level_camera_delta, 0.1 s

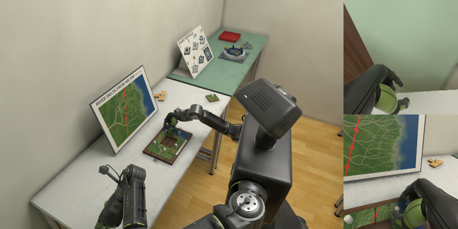R -27 938 1011, -47 85 -22, -46 -2 89, 14, tips 15 26 124, 15 68 125, 6 43 74, -10 40 66, -21 39 59. L -258 862 438, -48 87 12, 22 -1 98, 16, tips 15 -25 125, 16 -68 126, 6 -43 75, -10 -40 66, -21 -39 59. Base. Camera 983, 0 64 77, 100 0 0

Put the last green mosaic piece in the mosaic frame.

R509475510500500500505t500497500i500503500m500500500l499500500 L500500500500500500499t500500500i500500500m500500500r500500500l500500500 B500500500
